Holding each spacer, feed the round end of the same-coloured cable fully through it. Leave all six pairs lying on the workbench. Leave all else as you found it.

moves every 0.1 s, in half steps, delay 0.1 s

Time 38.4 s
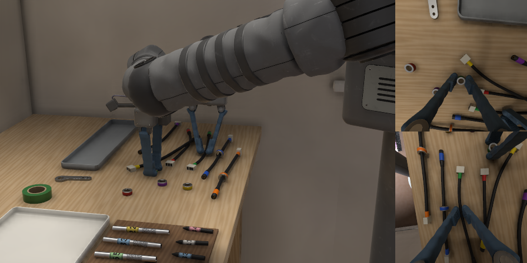C519 R503629583495597474402500518006e584536605 L471629552500600500527500596021e482556470

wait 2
R500480500 L503480499505500499500
R500450500 L508452498511500497500
R500414500498504499500 L516424496522500495500
R504390500494508499500 L526410492532500489500e459498414
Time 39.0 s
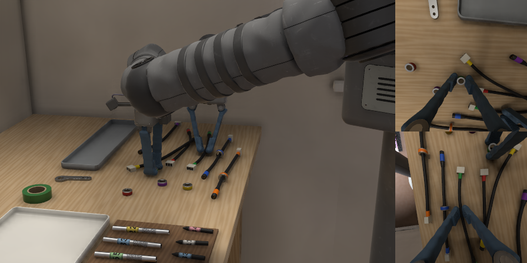C519 R503627583495597474402500518006e584535606 L471627552500600502527498596020e481555468

R507388504486518496500 L532416489541500487500
R510394503477524495500 L533424487544500485500
R511406505475528494500 L535430488546500486500
R510424503476530493500 L535436488547500484500
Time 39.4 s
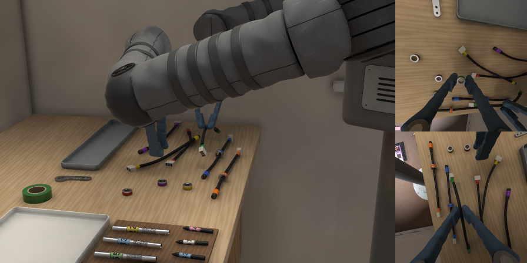C519 R504610583494595469403502526006e589527609 L476614551505597522526478594020e475556454

R505448503481546486500 L533438487549500485500
R503472502485568475500 L533440487549500485500
R502488501486592461500 L533442487548502487500
R500496500488610451500 L533442487548502487500
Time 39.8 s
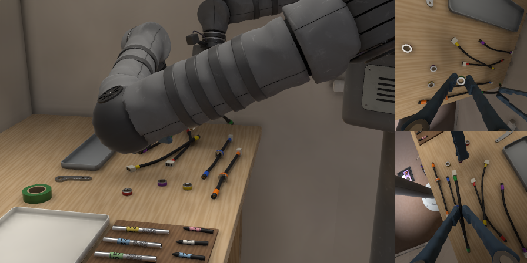C519 R505600584491591461413512547006e593525611 L481604549512588546523452585020e474561437

R500500500488620446500 L533440487548500487500
R500500500489626444500 L533440487548500487500
R500500500489628444500 L533440487548500487500
R500500500489628444500 L533440487549500485500
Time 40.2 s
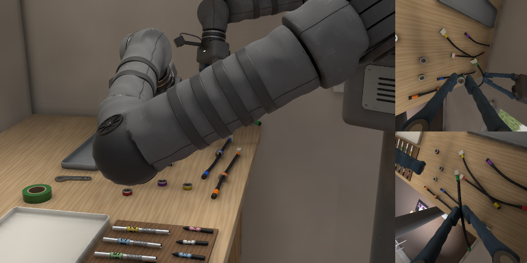C519 R505600584492591460463535586006e593525611 L487595547518572567519430569020e476567422

R500500500488628443500 L533440487549500485500
R500500500489630442500 L532440486549500485500e548548433
R500500500489630442500 L532440486548500487500e551548439
R500500500489630442500 L532442486547500489500
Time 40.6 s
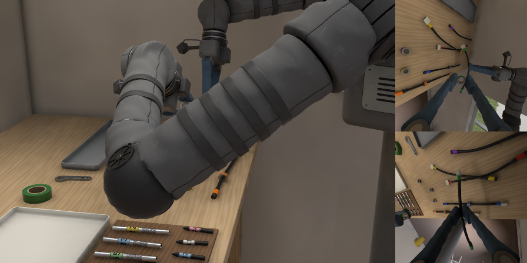C519 R505600584491591460539540583006e593525611 L492585545523550583513414549020e482574411

R500500500488630443500 L526450488541500490500
R500500500489628444500 L520460491531500491500
R500500500489616449500 L514476497520500494500
R502498501490602454500 L508488502
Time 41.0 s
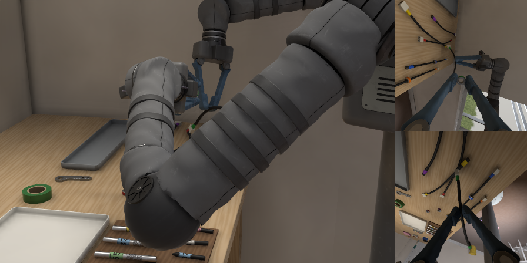C519 R505600584491591460592522531006e593525611 L497577543526529592508404528020e490580403

R512486507486576468500
R521472515484552481500 L502500504
R527466521482534491500
R527466521483524497500
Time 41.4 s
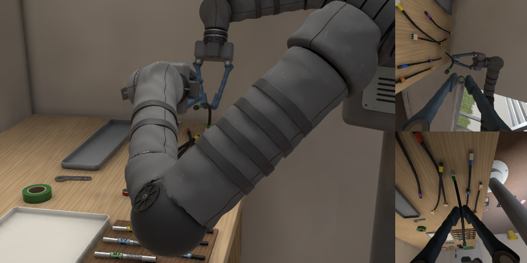C519 R506598585490590458599503484006e595525612 L498575544526524593507403523020e491582403

R518476509
R507484497
R502492489
R497496489
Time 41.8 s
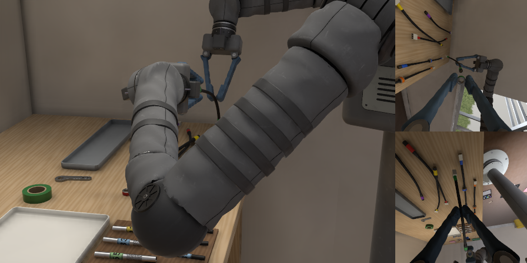C519 R510594587487587453596500473006e601525613 L498575544526524593506403523020e491582403

hold
hold
hold
hold
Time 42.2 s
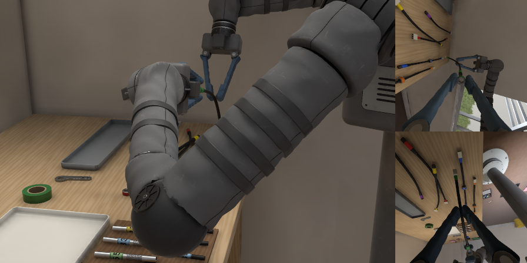C519 R509593586487587453596500473006e601525613 L498575544526524593506403523020e491582403

R499496490
R498492480
R497490477
R497490477
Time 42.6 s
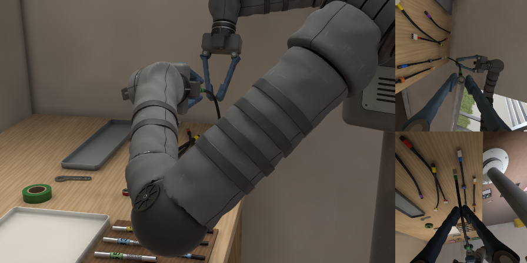C519 R509593585487587453596500473006e601525613 L498575544526524593506403523020e491582403

R497492482
R496494484
R496496484
R496496484
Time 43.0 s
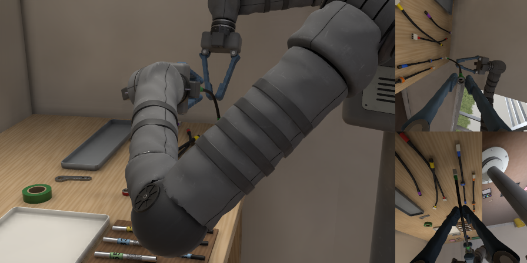C519 R509591581487587453596500473006e600525613 L498575544526524593506403523020e491582403

R497496486
R497496489
hold
hold
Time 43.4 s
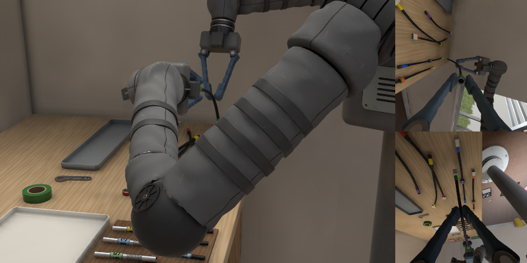C519 R508591579487587453596500473006e600524613 L498575544526524593506403523020e491582403

hold
hold
R498496485
R493492470
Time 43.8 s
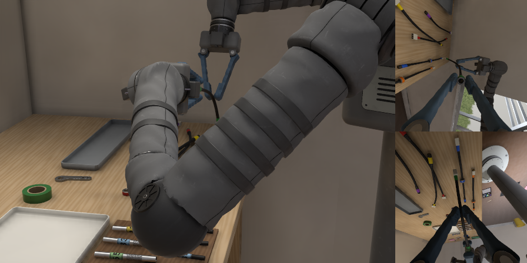C519 R508591579487587453596500473006e600524613 L498575544526524593506403523020e491582403

R489488453e486490496
R487486445
R486484438
R485482432
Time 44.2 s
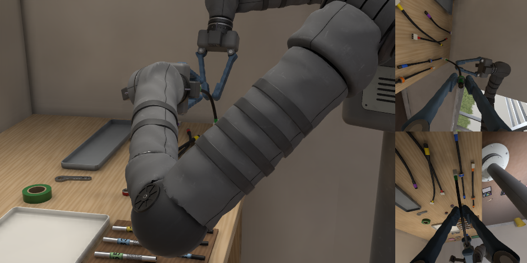C519 R506589572487587453596500473006e598523613 L498575544526524593506403523020e491582403

R483478431
R485476432 L500500500500500500538
R485478440 L499500502
R489482449 L501500503
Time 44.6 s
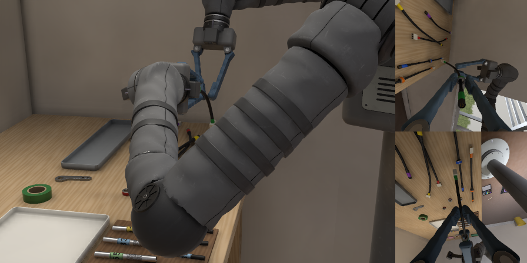C519 R504585561487587453596500473006e594522611 L498575544526524593506403523020e491582403

R494490468
R497494482
hold
hold
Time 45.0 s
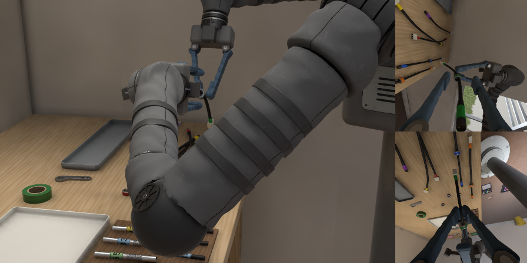C519 R503584555487587453596500473006e591522610 L498575544526524593506403523059e491582403

R500500500
hold
hold
hold
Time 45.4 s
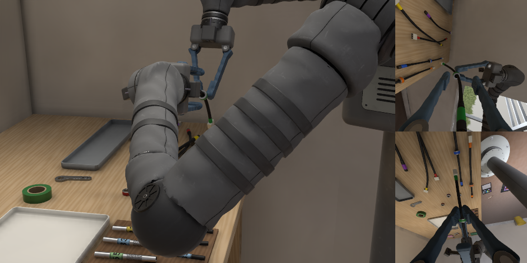C519 R503584555487587453596500473006e591522610 L498575544526524593506403523059e491582403

R505504519 L494494475
R509510538 L489488449
R514516562 L481482423
R516522578 L481480416499500502500
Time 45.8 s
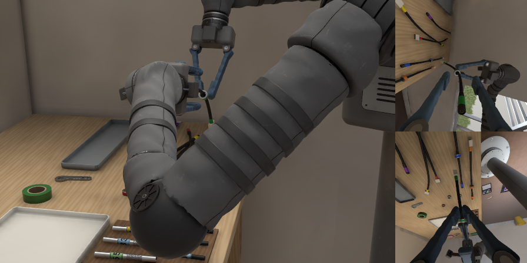C519 R503585559487587453596500473006e592522611 L497574539526524593506403524059e491580400

R509536597504500498500 L479496431488502504500
R500550608508500498500 L480518453474502508500
R492570610514502497500 L478538478462502509500
R487586602516502496500 L481550493455500513475
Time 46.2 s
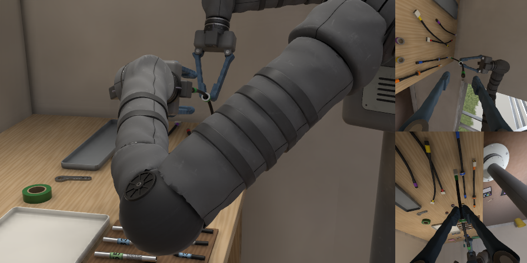C519 R505590574488588454596500473006e595523612 L493574529525532591509405531059e490573389

R489608580519500495500 L482558503452500513500
R493622554519500495500 L480560506450500514500
R496616530527500493500 L479560508450500514500
R497598512536500491500 L479558508450498514500
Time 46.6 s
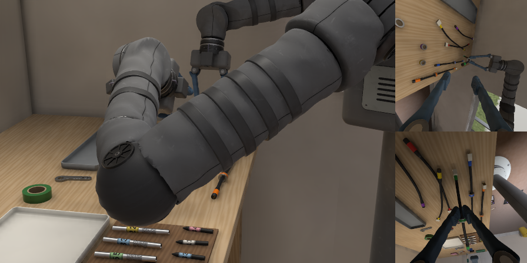C519 R503607586490592463596499473006e591528610 L491583529523556580515417554047e483566395

R497572501544500489500 L479558508448498516500
R498554496547500489500 L480558506448500516500e464476590
R497542493549500488500 L480558509448500516500
R499538495549500488500 L481558507451500515500
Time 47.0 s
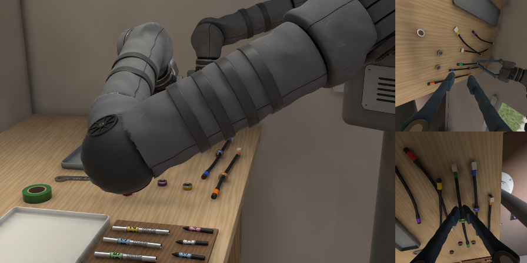C519 R503620587496599485596500473006e585529607 L487593531517577561521436574034e476562408

R497536493548500487500 L480560509451500515500
R498534496545500487500 L479562508450500514500
R498526496539500489500 L478564510448500516500
R499520497533500492500 L478568510448500516500
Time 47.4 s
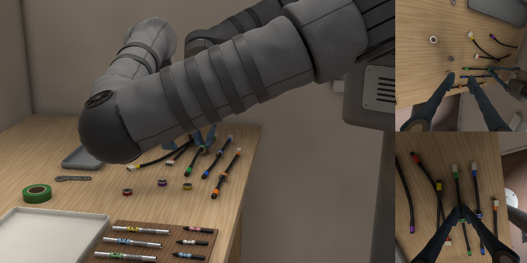C519 R502625586503599510596500473006e575527601 L484603532511592538525460588034e472558423

R499514497525500494500 L475574511450500517500
R498510499516500496512 L474578512453500516500
R498506499 L477574512459500513500
R500504500505500499500 L479562511468500511500
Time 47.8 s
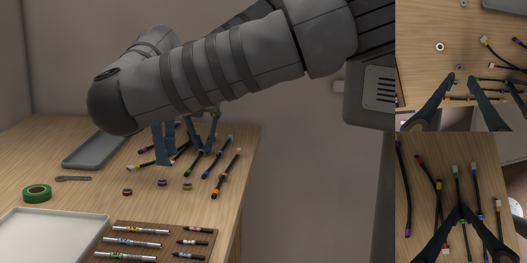C519 R502628585507597524596500473006e568526596 L480615534504599512527488596034e471554441

R500504500 L486542508480500506500
hold
hold
hold
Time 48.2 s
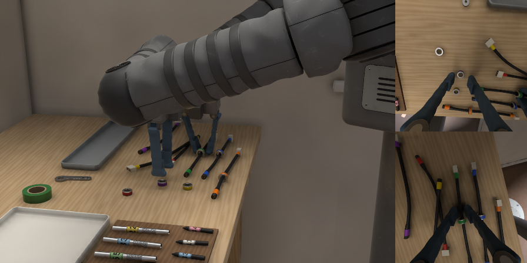C519 R502628585507597525596500473018e567526595 L478621535500600500527500596034e474554452

L500502500
hold
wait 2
R500474500e501476503
R498450503500500500504
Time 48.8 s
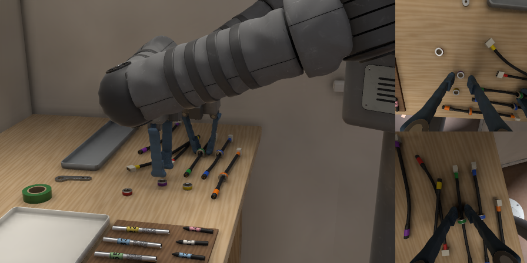C519 R502628585507597525596500473018e567526595 L478622535500600500527500596034e474554452

R482434526501500503500
R463438553
R444450581500498504500
R432464597501498505500
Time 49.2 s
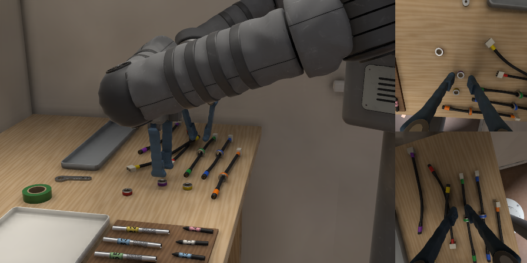C519 R499619590506597525596501473022e567521596 L478622535500600500527500596034e474554452

R426476607502498508500
R425486609502498508500
R425498609502498508500
R431510603502498508500
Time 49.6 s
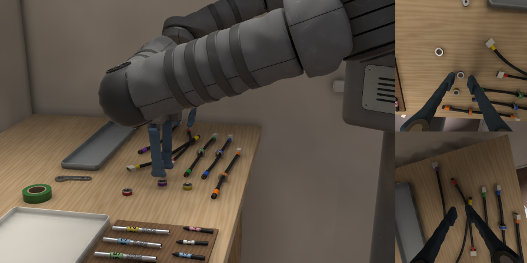C519 R487615607503597525596504474022e564522593 L478622535500600500527500596034e474554452

R443518587505498508500
R458522566
R472526539504498505500
R481528519
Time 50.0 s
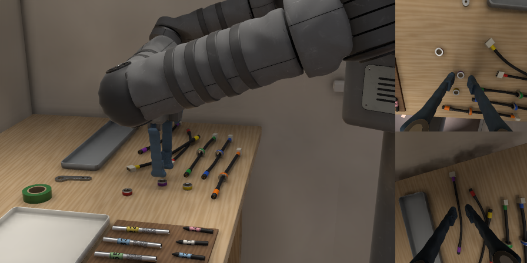C519 R478617620500596526596507475022e557529586 L478622535500600500527500596034e474554452

R491524506
hold
hold
hold
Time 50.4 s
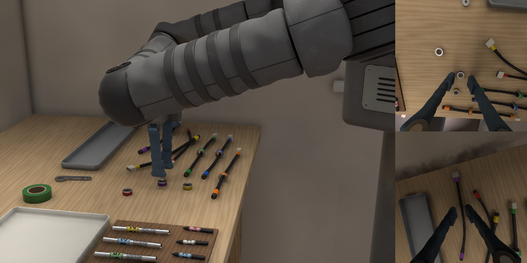C519 R477621622498596527597509475022e555534582 L478622535500600500527500596034e474554452

hold
R500518504 L498518499
R499536506 L498536499
R499548506 L498548499
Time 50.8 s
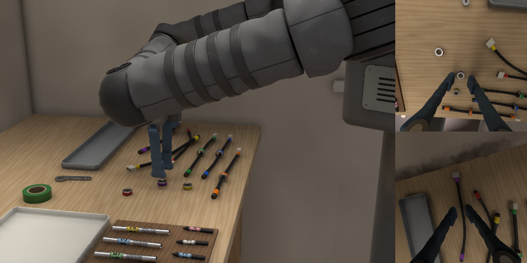C519 R477622622498596527597509475022e555534582 L478623535500600500527500596034e474555452

R500548504 L498546499
R498534503 L500534500
R499520502500500500478 L500518500500500500467
R499508502 L500508500
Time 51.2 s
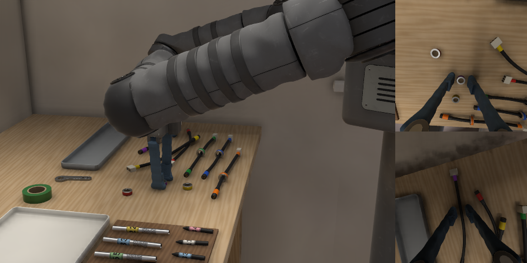C519 R477628623498596527596509475023e552540576 L478629535500600500527500596034e475558452

R499510502 L500508500
hold
hold
hold
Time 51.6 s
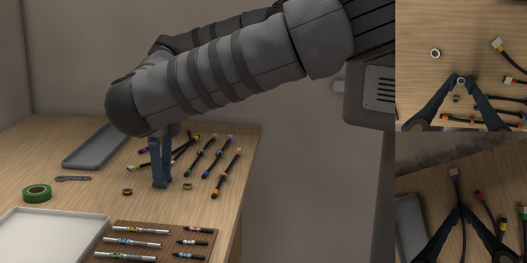C519 R477629623499596527597508475005e551542575 L478629535500600500527500596021e476559452

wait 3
R499478502 L499480502504500500500
R498448499 L497452501510500499500e488488477
R501412491496500502500 L493422503522500495500e480484453
R505394477489500503500 L492410502532500489500e480488429
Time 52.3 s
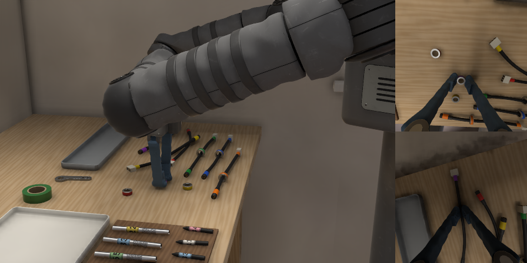C519 R476627623498596527597509475005e553539577 L478627535500600502527498596020e475558451

R508402456475500506500 L490414505541500487500
R511420436463500508500 L490424505546500486500
R513436421456500511500 L490432505548500487500
R513446417453500511500 L488438504548500487500
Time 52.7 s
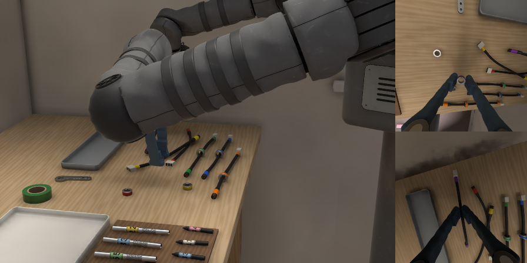C519 R477612617495598518596510474005e559527588 L477614536506597521526478594020e472557439

R513452412452502510500 L488440504548500487500
R512456414451502512500 L490440505548500487500
R512458414451500512500 L488440504548500487500
R512460414451500512500 L488440504548500487500
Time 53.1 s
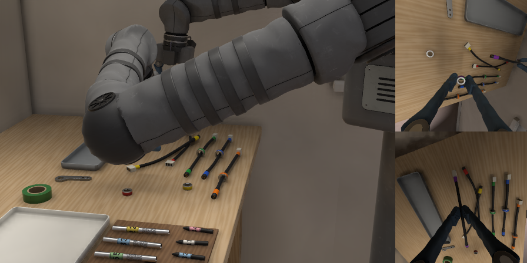C519 R479604604489599493595509471005e568523596 L475604537513588546524452585020e473560425

R511458416452500513500 L489442503549500485500
R512460418453502511500 L489442503549500485500
R511466432461502511500 L489440503549500488500
R508472444468500506500 L488440504549500488500
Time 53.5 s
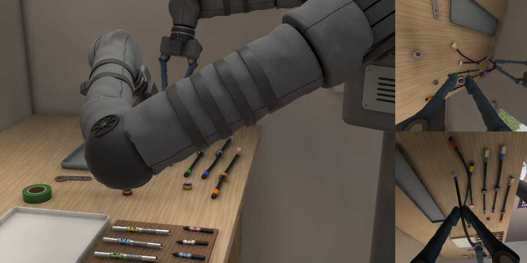C519 R481597590482593468595508469005e575525601 L473595537519572567519431569020e476564413

R503480460479500504500 L488440504548500487500
R500488469 L487440502548498487500
R497494482 L487440502548498487500e540548473
R497496489 L487442502548498487500
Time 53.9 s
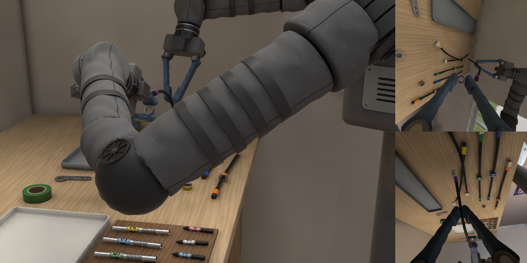C519 R482594583479587456594506468004e578528603 L472585538524551583514414549020e481570406

R497498493 L490450501539500489500
L491462499531500491500
R499498497 L496476502520500494500
L499490506
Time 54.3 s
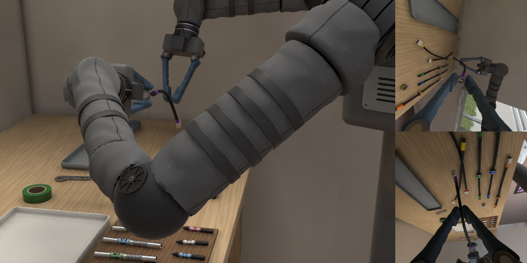C519 R481593581479587455594506467004e578528603 L470576538526529592508404528020e486577404

hold
hold
L501500503
hold
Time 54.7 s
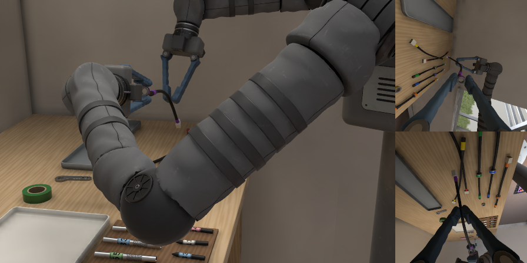C519 R481593581479587455594506467004e578528603 L470575539526524593506403523020e488578405

hold
hold
R494492494
R488486488
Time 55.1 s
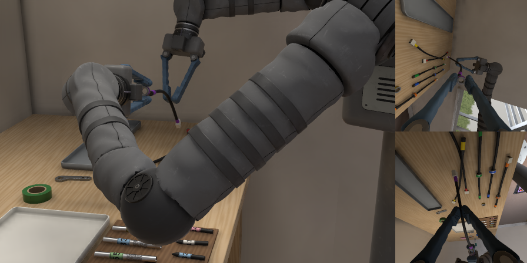C519 R481593581479587455594506467004e578528603 L470575539526524593506403523020e488579405

R486486485
R490490485
R494494487
R496496491
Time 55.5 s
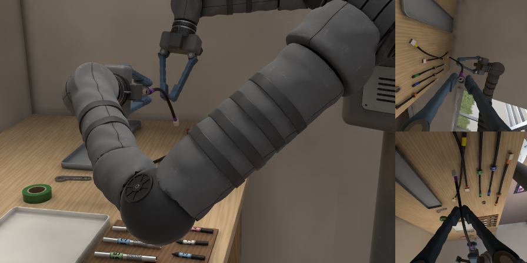C519 R480591579479587455594506468004e576527602 L470575539526524593506403523020e488579405

R496498491
R498498492
R497498489
R498496487
